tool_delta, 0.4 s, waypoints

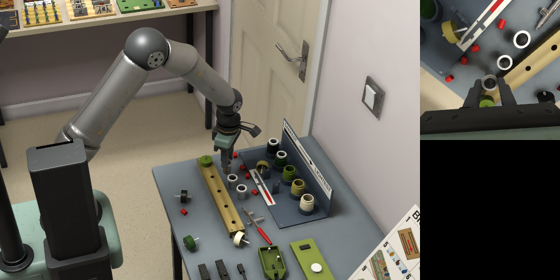R 62 1164 1321, 0 100 0, -37 0 -93, 30. Base. Camera 1241, 1 63 77, 100 -1 0

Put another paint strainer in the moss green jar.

R561482466500500474498 B500500500
